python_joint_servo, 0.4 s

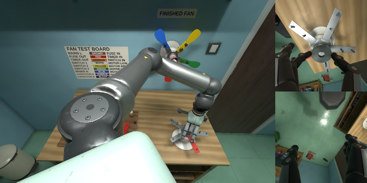R joints -39 142 49 102 -77 36 54, 522 -271 453, 0 0 -100, 0 100 0, 126, tips 0 -75 145, 23 74 147, 0 74 147, -23 74 147. L joints 87 46 -105 94 -73 -4 -6, 534 283 150, 0 0 -100, 80 60 0, 53, tips 0 37 145, 23 -79 144, 0 -34 147, -23 -79 144. Torso joints 875. Base. Head 64 42. Camera 93 75 788, 32 66 -67, 90 -44 0
right.servo_j([-0.683, 2.486, 0.861, 1.778, -1.348, 0.631, 0.945])
right.gripper.move(0.126)
right.move_thumb(0.000, -0.075, 0.145)
right.move_index(0.023, 0.074, 0.147)
right.move_middle(0.000, 0.074, 0.147)
right.move_ring(-0.023, 0.074, 0.147)
left.servo_j([1.512, 0.809, -1.826, 1.637, -1.271, -0.062, -0.102])
left.gripper.move(0.053)
left.move_thumb(0.000, 0.037, 0.145)
left.move_index(0.023, -0.079, 0.144)
left.move_middle(0.000, -0.034, 0.147)
left.move_ring(-0.023, -0.079, 0.144)
torso.move(0.875)
base.move(0.000, 0.000, 0.000)
head.move(1.114, 0.739)

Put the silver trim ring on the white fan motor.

left.servo_j([1.505, 0.810, -1.828, 1.630, -1.264, -0.065, -0.110])
left.gripper.move(0.039)
left.move_thumb(0.000, 0.030, 0.144)
left.move_index(0.023, -0.078, 0.144)
left.move_middle(0.000, -0.024, 0.145)
left.move_ring(-0.023, -0.078, 0.144)
